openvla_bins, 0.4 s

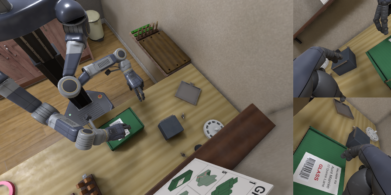R -155 192 803, 0 40 92, 89 -42 19, 96, tips 13 -15 122, 24 101 125, 7 104 125, -10 41 66, -21 39 59. L -62 -22 866, 16 67 73, -59 -53 61, 96, tips 15 12 123, 24 -105 125, 6 -106 126, -10 -40 66, -21 -39 59. Base. Camera 953, 7 -42 -90

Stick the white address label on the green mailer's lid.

63 117 100 127 170 173 255 128 128 128 128 131 128 128 128 128 128 128 128 128 128 128 128 128 128 128 128 128 255 128 128 128 128 128 128 128 128 128 128 128 128 128 128 128 128 128 128
